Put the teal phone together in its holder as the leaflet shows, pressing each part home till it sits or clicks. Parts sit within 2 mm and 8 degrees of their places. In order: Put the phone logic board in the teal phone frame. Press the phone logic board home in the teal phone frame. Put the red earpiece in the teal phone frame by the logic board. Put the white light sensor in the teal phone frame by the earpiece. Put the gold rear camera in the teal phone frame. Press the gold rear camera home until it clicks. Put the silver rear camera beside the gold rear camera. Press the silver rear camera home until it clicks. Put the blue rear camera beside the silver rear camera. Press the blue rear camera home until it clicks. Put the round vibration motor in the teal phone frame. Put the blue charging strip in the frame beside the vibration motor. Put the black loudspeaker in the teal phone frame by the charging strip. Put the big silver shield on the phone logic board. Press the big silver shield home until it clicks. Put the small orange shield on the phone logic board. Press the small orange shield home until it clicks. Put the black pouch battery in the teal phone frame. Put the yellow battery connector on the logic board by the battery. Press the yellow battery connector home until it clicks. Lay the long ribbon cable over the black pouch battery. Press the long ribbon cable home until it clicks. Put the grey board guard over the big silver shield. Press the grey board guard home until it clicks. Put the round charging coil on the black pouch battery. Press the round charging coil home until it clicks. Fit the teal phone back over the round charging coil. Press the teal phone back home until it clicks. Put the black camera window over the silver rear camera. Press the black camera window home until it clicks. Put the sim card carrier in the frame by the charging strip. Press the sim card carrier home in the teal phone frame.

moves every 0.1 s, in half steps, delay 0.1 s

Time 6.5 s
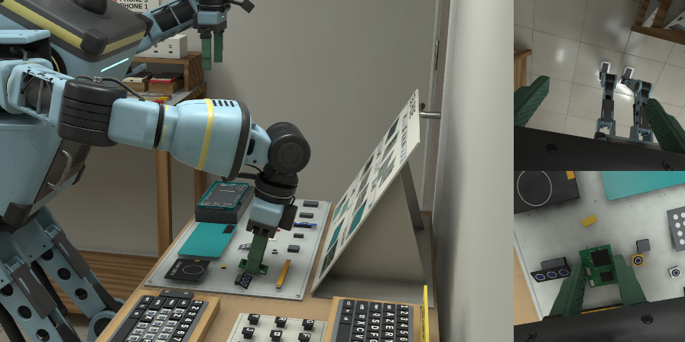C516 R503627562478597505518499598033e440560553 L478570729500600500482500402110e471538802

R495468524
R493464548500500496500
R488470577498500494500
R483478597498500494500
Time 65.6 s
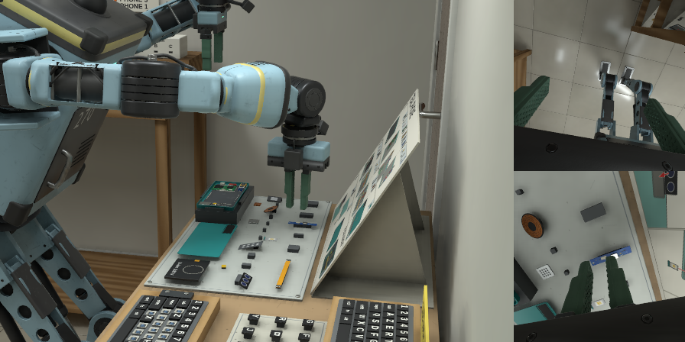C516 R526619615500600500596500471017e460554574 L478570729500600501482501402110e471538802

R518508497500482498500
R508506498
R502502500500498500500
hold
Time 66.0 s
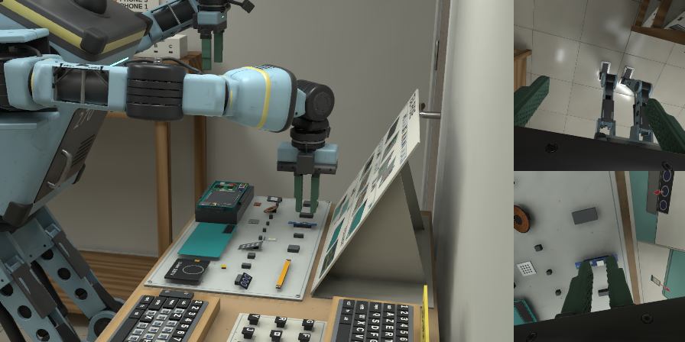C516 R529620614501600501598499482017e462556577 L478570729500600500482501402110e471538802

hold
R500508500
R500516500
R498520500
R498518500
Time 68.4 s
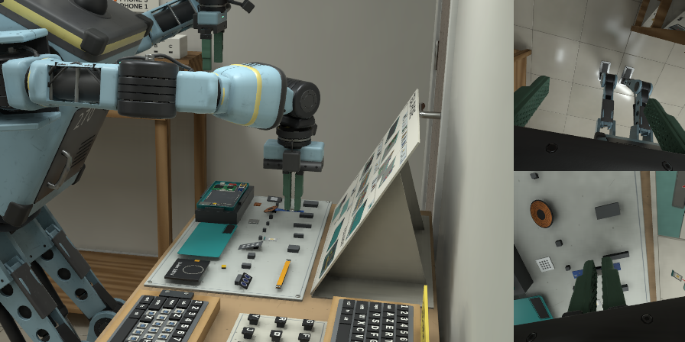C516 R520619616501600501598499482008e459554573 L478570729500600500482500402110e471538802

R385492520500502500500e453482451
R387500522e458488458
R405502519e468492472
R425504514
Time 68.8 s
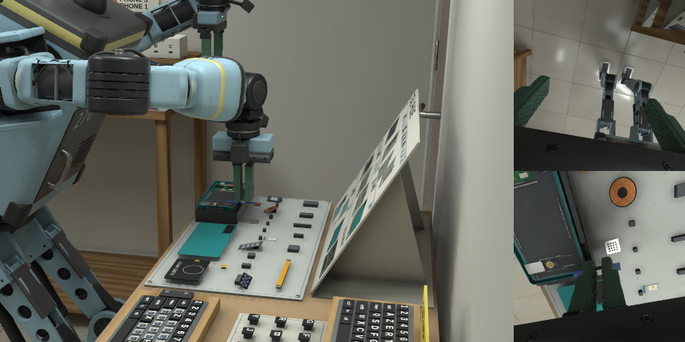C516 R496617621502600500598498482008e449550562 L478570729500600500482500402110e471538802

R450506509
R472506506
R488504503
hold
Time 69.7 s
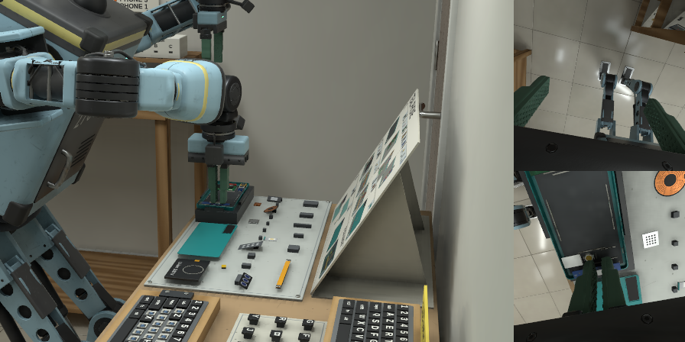C516 R486619622501600500598499482008e446551558 L478570729500600500482500402110e471538802

R500508500
R500506500
hold
hold
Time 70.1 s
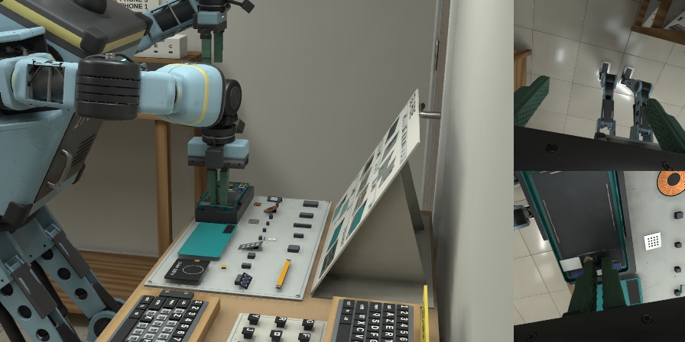C516 R486621622501600500598499482008e446551558 L478570729500600500482500402110e471538802

hold
R500500500500500500504
hold
R500498500
R500494500
R500492500
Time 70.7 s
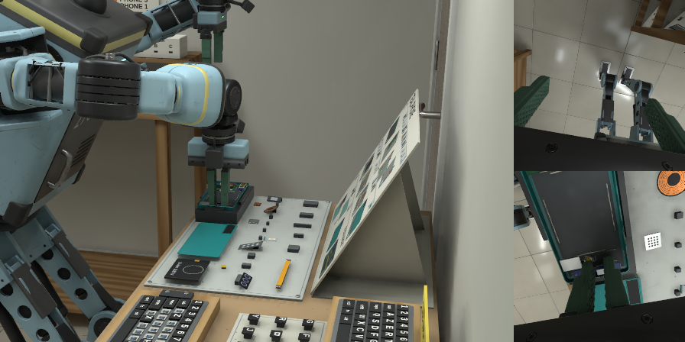C516 R486621622501600500598499482012e446551558 L478570729500600500482500402110e471538802

R498496500
R496500500
hold
hold
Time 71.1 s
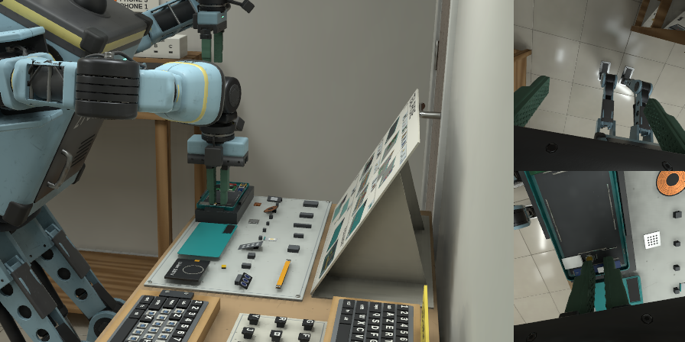C516 R486620622501600501598499482012e446551558 L478570729500600500482500402110e471538802

R500500500500502500488
hold
hold
hold
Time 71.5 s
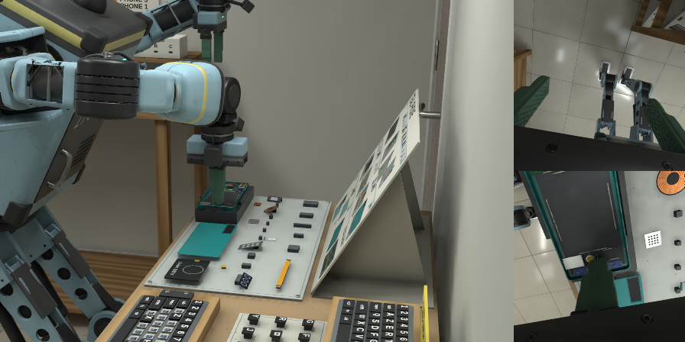C516 R486620622501600500598499481000e446551558 L478570729500600500482500402110e471538802

hold
R500502500
R500506500
R500506500
R500504502
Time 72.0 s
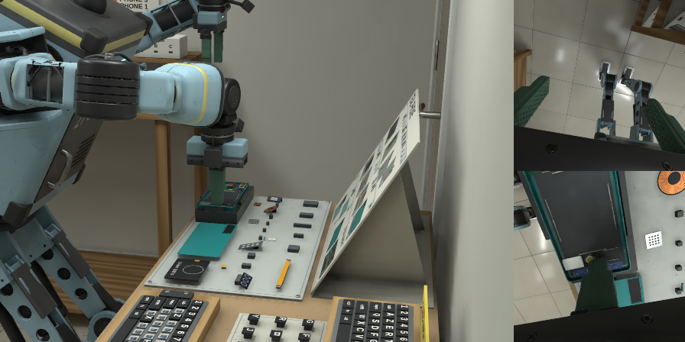C516 R486620622501600500598499481000e446551558 L478570729500600500482500402110e471538802

hold
R500502500
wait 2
R502492502502500500500
R508484508506500500500
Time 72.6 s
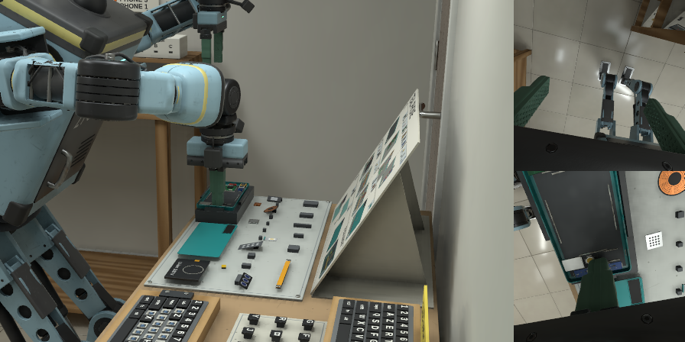C516 R486620623501600501598499481000e446552558 L478570729500600500482500402110e471538802

R525484523518502495500
R542490542532506492540
R563494557545510487540
R576496568555510485536e500538496
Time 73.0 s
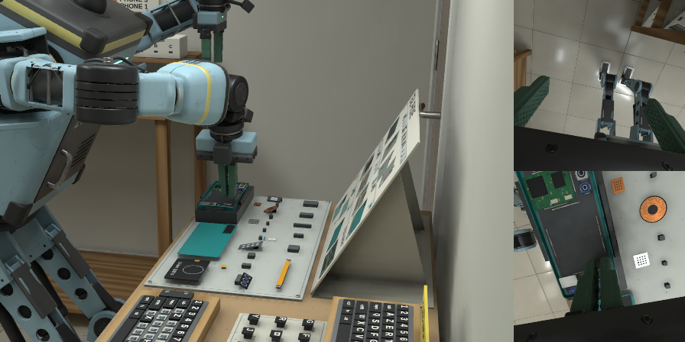C516 R493617629505598518597499478012e445553558 L478570729500600500482500402110e471538802

R578498572557510483500e504544502
R574502568553512483500e504552504
R561510553543510484500e504550506
R544520536531508488500
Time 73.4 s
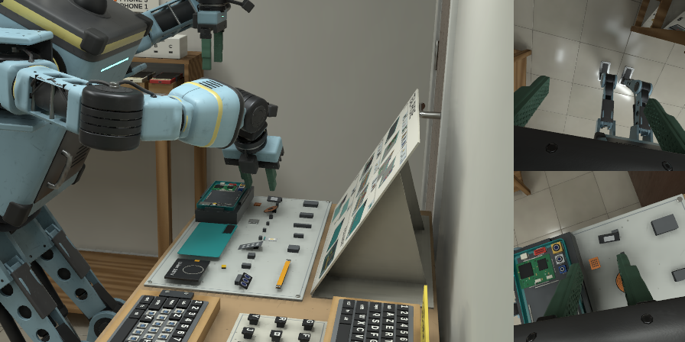C516 R509617644519582554595498469041e447563558 L478570729500600500482500402110e471538802

R525518523520504493500
R509514512510500495500
R502510504
R500504500
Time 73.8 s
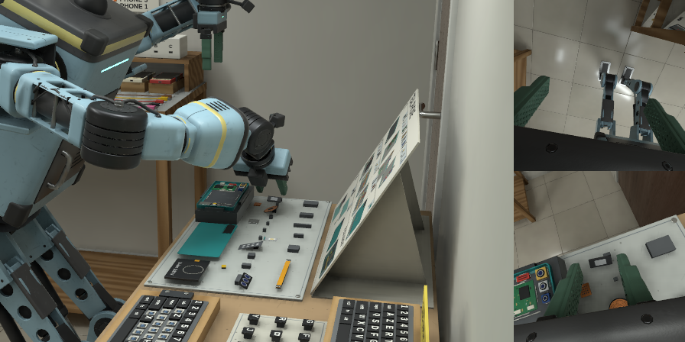C516 R514621648524574563594498467041e447570560 L478570729500600500482500402110e471538802

hold
hold
R502502508502502500497
R505504514506502500500
R505512512
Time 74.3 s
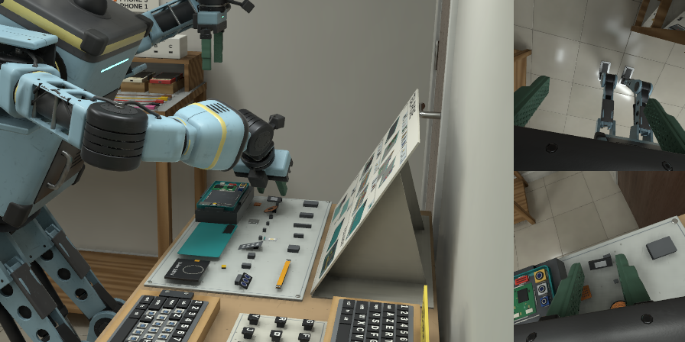C516 R514621649524573564594498466038e447571560 L478570729500600500482500402110e471538802

R502518506
R502516506
R502512506
R502508506
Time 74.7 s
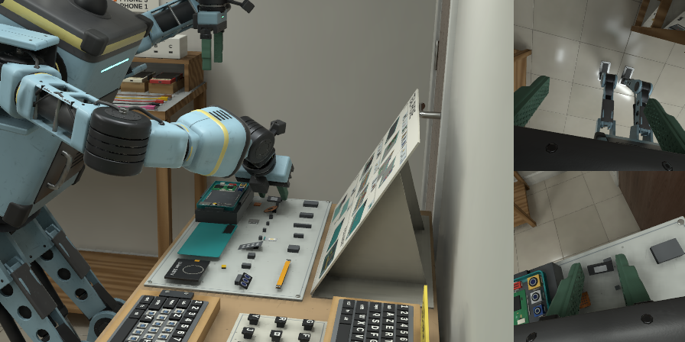C516 R515625651525572565594498466038e448573561 L478570729500600500482500402110e471538802

R502506506
hold
R500502502
hold
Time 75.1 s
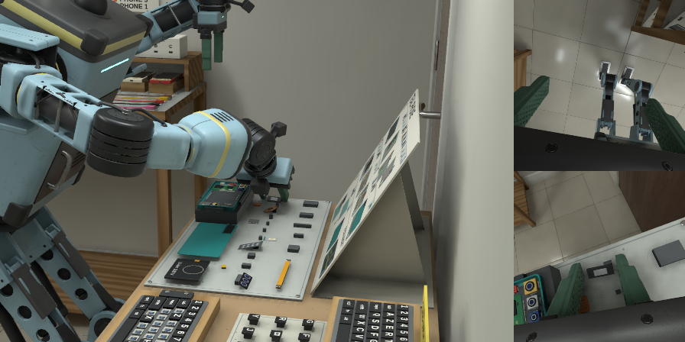C516 R515626652525572565594498466038e449574562 L478570729500600500482500402110e471538802

hold
R500500500502500500487
hold
hold
hold
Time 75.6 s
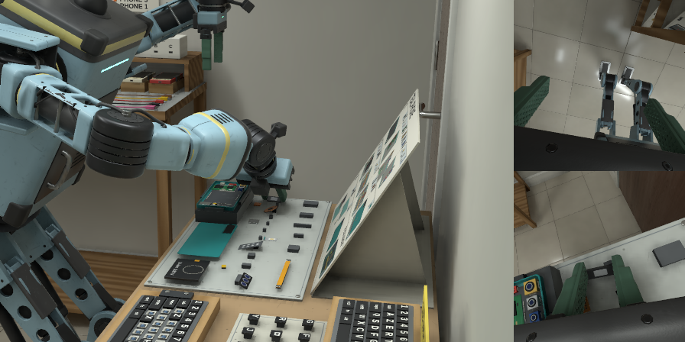C516 R515626652525571566594499466029e449574562 L478570729500600500482500402110e471538802

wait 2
R502490496494498500500
R506482492488498503500
R513484485472494510500
R521492475457490516500
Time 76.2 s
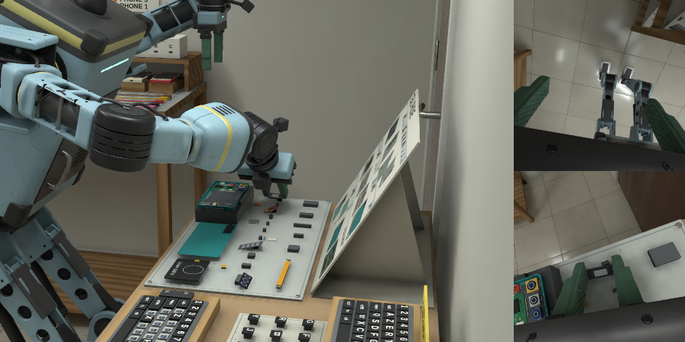C516 R516624651524574563594498467029e450572562 L478570729500600500482500402110e471538802

R528500464441488519500
R532506456431488520500e565436585
R530508458435488516500e559446591
R522512467449490513500
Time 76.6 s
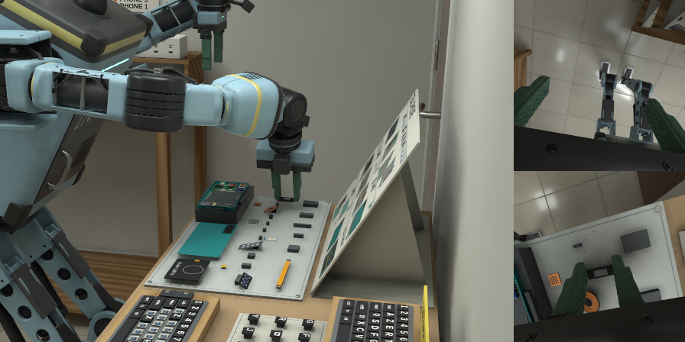C516 R522624643506597523597499477029e462560576 L478570729500600501482501402110e471538802

R515516477466494508500
R507518488480496503500
R504512494
R500508500498500500500
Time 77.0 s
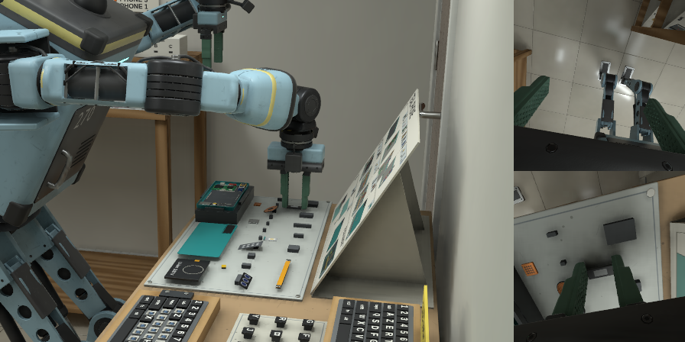C516 R525627638501600500598499481029e468556588 L478570729500600501482501402110e471538802

hold
R500502500500500500510
R502500500500500500508
hold
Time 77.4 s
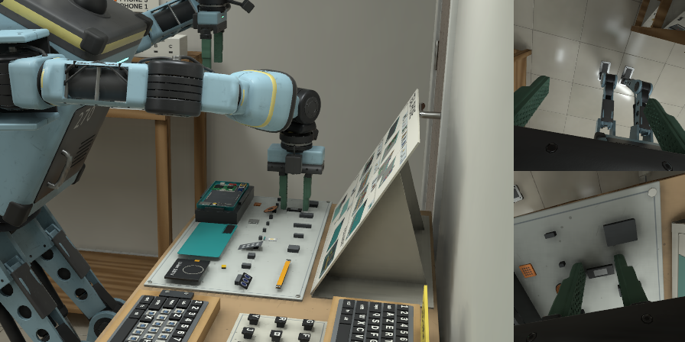C516 R525628638501600500598499481034e469557589 L478570729500600500482500402110e471538802

hold
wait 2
R500490500500504500500
R500478500500510500500
R500474498500526500500
